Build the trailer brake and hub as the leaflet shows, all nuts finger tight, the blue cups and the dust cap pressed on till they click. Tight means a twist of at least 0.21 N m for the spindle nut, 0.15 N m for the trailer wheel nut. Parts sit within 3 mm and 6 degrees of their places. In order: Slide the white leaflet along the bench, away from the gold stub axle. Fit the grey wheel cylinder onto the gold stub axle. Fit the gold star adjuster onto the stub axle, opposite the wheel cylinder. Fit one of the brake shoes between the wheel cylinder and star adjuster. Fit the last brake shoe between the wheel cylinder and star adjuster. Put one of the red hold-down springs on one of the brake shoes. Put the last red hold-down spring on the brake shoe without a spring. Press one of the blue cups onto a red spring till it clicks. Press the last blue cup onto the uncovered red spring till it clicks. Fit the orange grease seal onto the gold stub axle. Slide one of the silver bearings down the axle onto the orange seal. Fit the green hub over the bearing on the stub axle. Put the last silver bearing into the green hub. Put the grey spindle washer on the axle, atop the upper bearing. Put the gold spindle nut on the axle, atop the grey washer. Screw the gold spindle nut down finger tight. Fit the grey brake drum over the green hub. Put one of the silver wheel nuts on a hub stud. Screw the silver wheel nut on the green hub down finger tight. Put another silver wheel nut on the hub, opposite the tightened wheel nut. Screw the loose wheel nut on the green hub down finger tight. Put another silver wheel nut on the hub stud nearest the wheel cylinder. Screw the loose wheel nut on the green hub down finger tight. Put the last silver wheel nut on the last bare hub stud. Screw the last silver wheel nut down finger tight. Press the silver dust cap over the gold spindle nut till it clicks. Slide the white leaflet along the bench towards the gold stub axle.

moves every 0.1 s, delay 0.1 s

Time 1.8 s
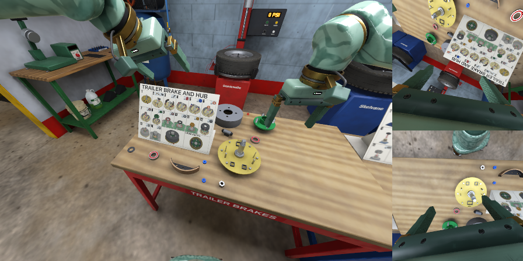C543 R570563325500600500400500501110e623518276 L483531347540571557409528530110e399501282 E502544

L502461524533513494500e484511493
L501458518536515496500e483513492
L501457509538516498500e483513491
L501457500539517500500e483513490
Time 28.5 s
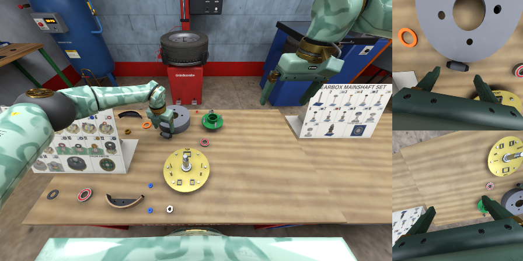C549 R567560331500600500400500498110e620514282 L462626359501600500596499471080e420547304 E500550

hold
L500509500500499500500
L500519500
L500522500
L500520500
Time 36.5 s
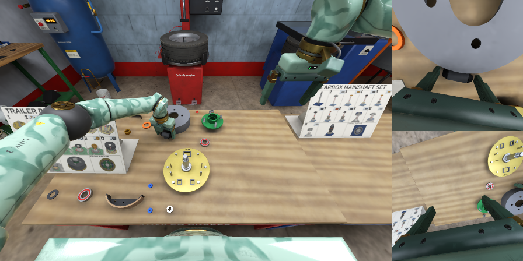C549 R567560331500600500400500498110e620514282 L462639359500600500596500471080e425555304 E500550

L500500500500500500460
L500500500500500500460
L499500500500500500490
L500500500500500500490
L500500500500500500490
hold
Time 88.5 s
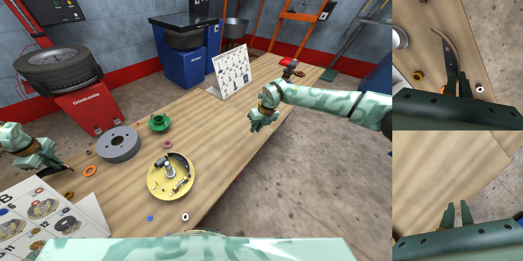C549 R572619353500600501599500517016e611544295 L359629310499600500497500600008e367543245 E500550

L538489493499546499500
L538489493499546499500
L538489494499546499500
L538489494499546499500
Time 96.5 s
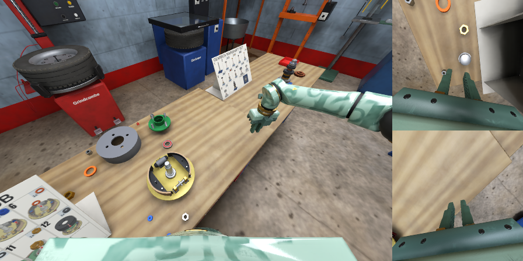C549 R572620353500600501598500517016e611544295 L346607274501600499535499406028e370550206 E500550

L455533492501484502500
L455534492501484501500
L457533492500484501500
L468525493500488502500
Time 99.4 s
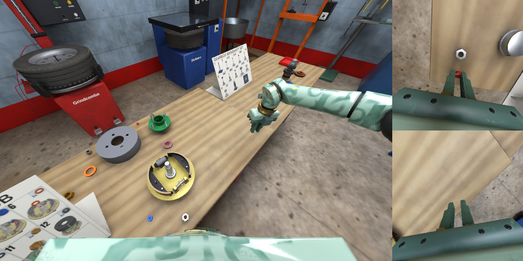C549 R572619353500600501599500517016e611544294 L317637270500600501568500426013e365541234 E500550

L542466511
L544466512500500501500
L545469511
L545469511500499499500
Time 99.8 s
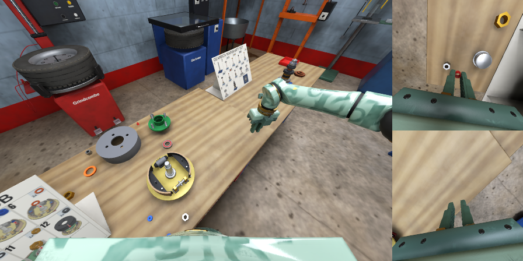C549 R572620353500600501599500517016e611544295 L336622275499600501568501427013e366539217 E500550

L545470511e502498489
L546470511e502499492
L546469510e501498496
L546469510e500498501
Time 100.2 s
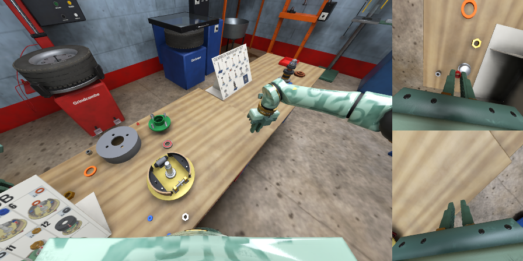C549 R572620353500600501599500517016e611544295 L355609281499600501569501427013e368537211 E500550

L546470511
L546470511499499499500
L546470511
L547470511
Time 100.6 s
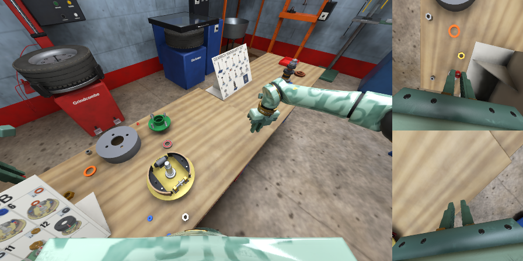C549 R572619353500600501599500517016e611544295 L371597285499600501569501428013e367536212 E500550

L549474511
L551480512500500499500
L553488512
L554495513
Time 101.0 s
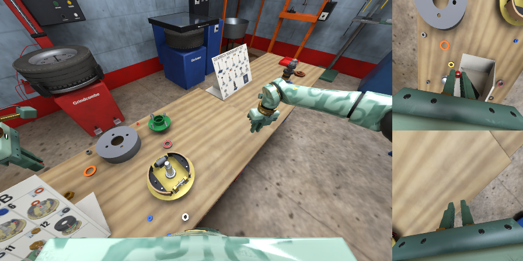C549 R572619353500600501599500517016e611544295 L393585291499600501569501428013e365535222 E500550

L555500513
L556501513
L556500512499499499500e509497555
L556500512
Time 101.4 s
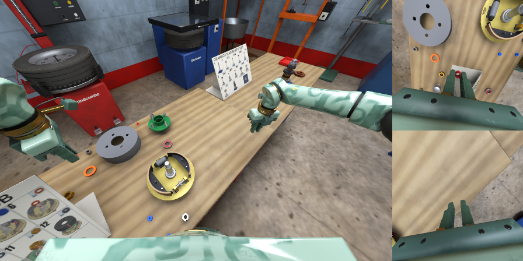C549 R572619353500600501599500517016e611544295 L416585297499600500570501428013e366536242 E500550

L555500512
L555501512500500499500
L555501513
L556501512
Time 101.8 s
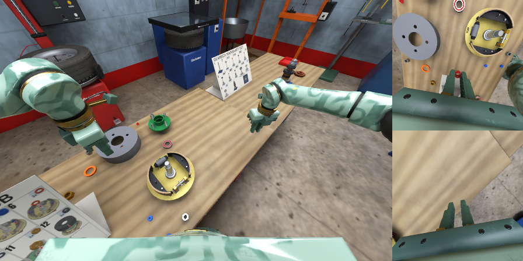C549 R572619353500600501599500517016e611544295 L438585303499600500570501429013e374535266 E500550

L555506512
L553512511e540504543
L548523510e540509536
L544531509
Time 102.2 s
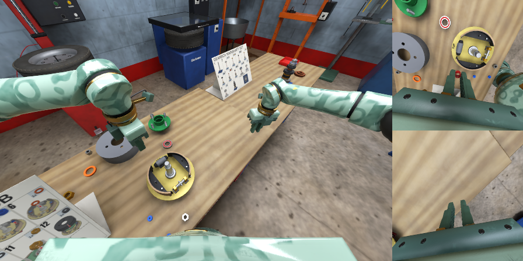C549 R572619353500600501599500517016e611544294 L460588308499600500570501429013e389536287 E500550

L542537508500499499500
L541538508
L539540508
L538540507
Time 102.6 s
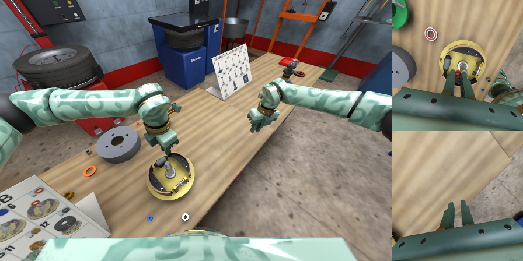C549 R572619353500600501599500517016e611544294 L478603313499600500571500430013e405544298 E500550

L528539504
L516536501
L506525499
hold
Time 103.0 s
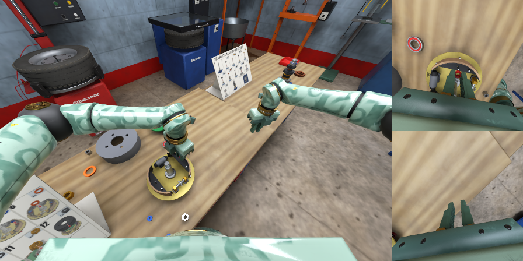C549 R572619353500600501599500517016e611544294 L487619315499600500571500430013e417554302 E500550

hold
hold
L500503499
L500505500501500499500
L500508500
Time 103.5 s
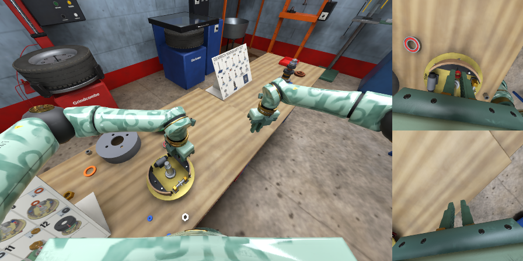C549 R572619353500600501599500517016e611544295 L487620315500600500571500430013e417556301 E500550

L500510499
L500514499
L500514499
L500509500
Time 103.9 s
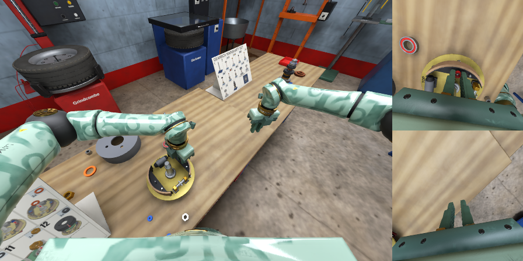C549 R572619353500600501599500517016e611544295 L488625315501600501571500430013e417558301 E500550

hold
hold
hold
L500502499500500500510
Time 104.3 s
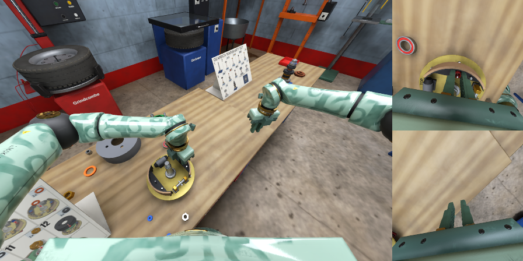C549 R572619353500600501599500517016e611544295 L488627315501600501571500430013e417559301 E500550

L500502499500500500508
hold
hold
L500494500
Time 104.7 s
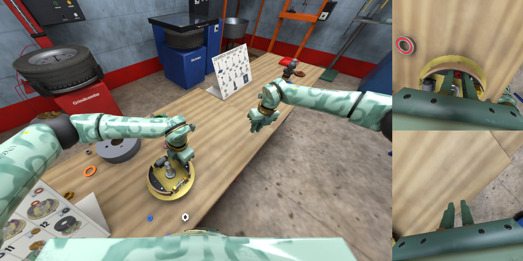C549 R572619353500600501598500517016e611544294 L488627315501600501571500430021e418560300 E500550

L500487500
L500482500
L500482500
L500486500
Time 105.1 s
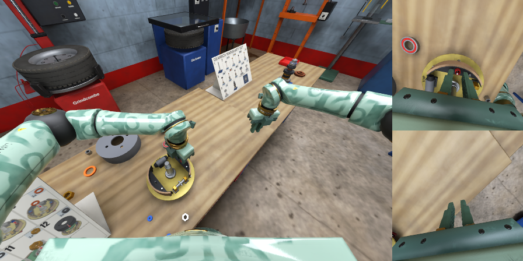C549 R572619353500600501599500517016e611544294 L488622315501600501571500430021e417557301 E500550

hold
L499498499
hold
hold
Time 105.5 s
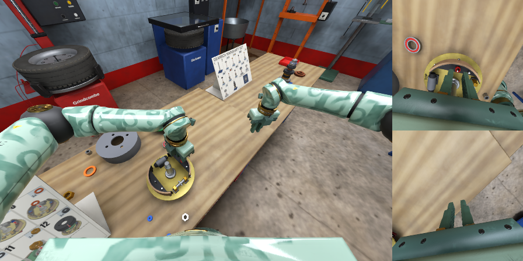C549 R572619353500600501599500517016e611544294 L487619315501600501571500430021e417555301 E500550

B501499500
B504496500
B508491499
B512487499
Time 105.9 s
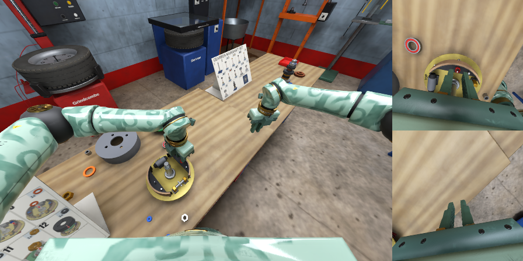C549 R572619353500600501599500517016e611544294 L488619315501600501571500430021e417555301 E500550

B516483499
B519479499
B522476499
L501500500 B524474498
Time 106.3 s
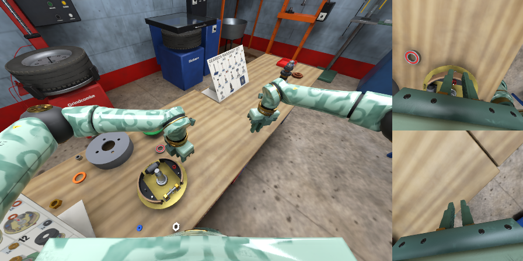C549 R572619353500600501599500517016e610544293 L488619315501600501571500430021e416555300 E500550

B524473498
B524473498
B524474498
B523476499
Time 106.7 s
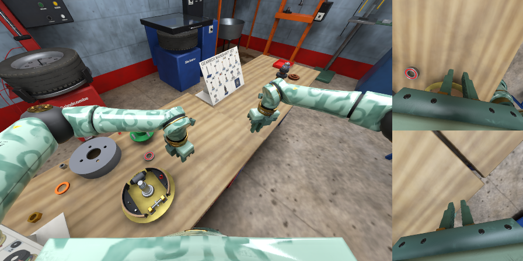C549 R572619353500600501599500517016e611544294 L487620315501600501571500430021e417555301 E500550

B521478499
B518481499
B514485499
B510489499
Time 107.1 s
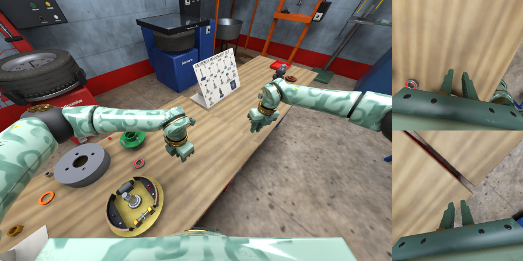C549 R572620353500600501599500517016e610544293 L487620315500600500571500430021e416555300 E500550

B505494499
hold
hold
hold
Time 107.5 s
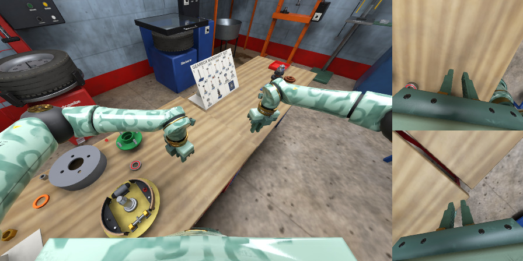C549 R572619353500600501599500517016e611544294 L487619315500600501571500430021e417555301 E500550

hold
hold
hold
hold
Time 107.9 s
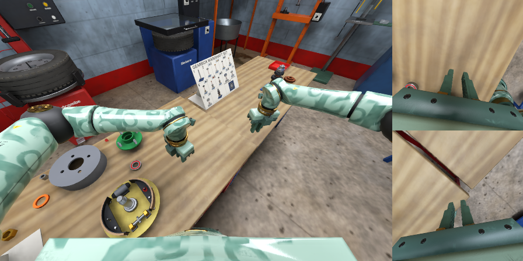C549 R572619353500600501599500517016e611544294 L487620315501600501571500430021e417555301 E500550

L484499505500502500507
L468499511500505500500
L456500515500506500500
L452500516500506500500
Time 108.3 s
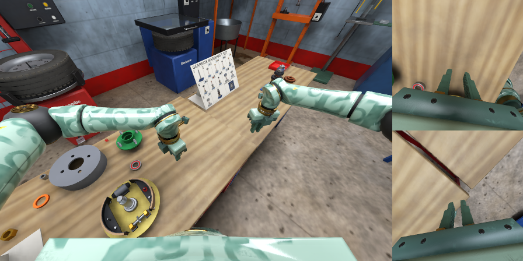C549 R572619353500600501599500517016e611544294 L479619318501600501568500426028e411554299 E500550

L451499517500507500500
L451499517500507501500
L450499518500507501500
L450499518500507501500
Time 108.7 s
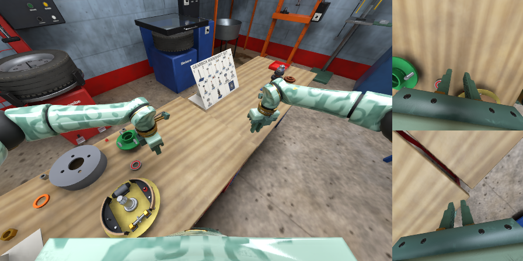C549 R572619353500600501599500517016e611544294 L458619325500600501560500420028e397550292 E500550

L450500517500507501500
L451500517500507500500
L451499517500507500500
L450499517500507501500
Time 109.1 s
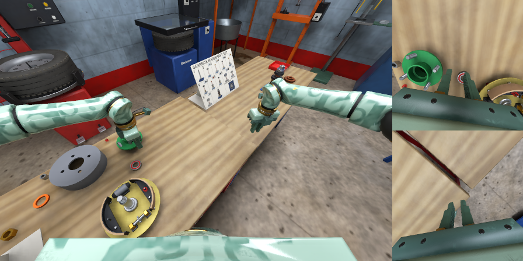C549 R572619353500600501599500517016e611544294 L437619333501600500551500414028e387546284 E500550

L450499517500507501500
L451499517500507501500
L451500517500507501500
L450502517500507500500
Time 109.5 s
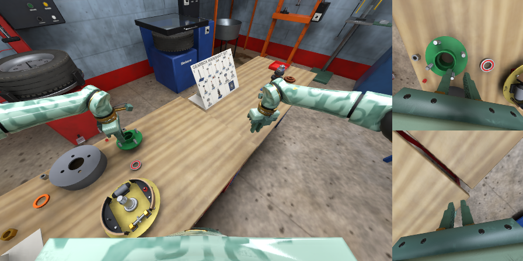C549 R572619353500600501599500517016e611544295 L416619340500600500542500409028e383544279 E500550

L451506516500507500500
L453511516500507501500
L454516516500507501500
L457519515500506501500
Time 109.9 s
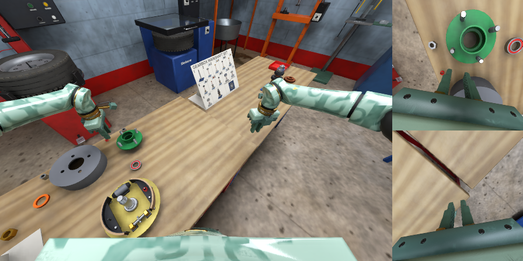C549 R572619353500600501599500517016e611544295 L397622346500600500534500406028e382545279 E500550

L465520512500505501500
L476520508
L488513504501502501500
hold
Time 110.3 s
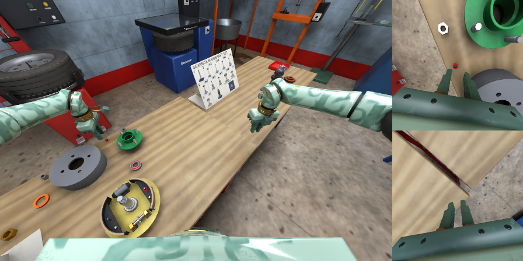C549 R572619353500600501599500517016e611544294 L382631351500600499527499404028e388550283 E500550

hold
L501500500
hold
L501502500
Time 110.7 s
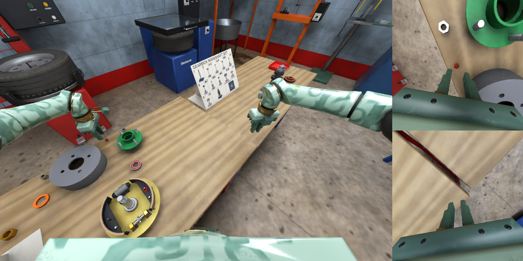C549 R572619353500600501599500517016e611544295 L381632352499600500526500403028e388551284 E500550

L503511503
L505522505500500499500
L504525504
L502521501
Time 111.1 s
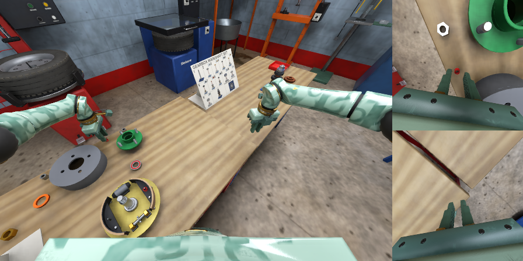C549 R572619353500600501599500517016e611544295 L382637353500600500526500404028e392555286 E500550

L500512499
hold
hold
L500499500500500500472
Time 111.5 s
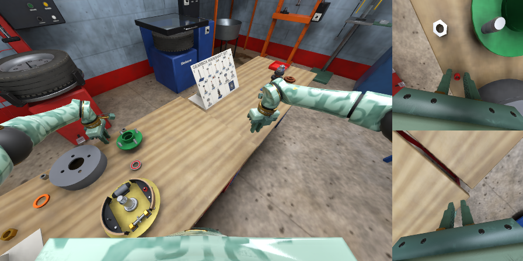C549 R572619353500600501599500517016e611544295 L383643353500600500526500404028e395559288 E500550

hold
hold
hold
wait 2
L505486494500499500500
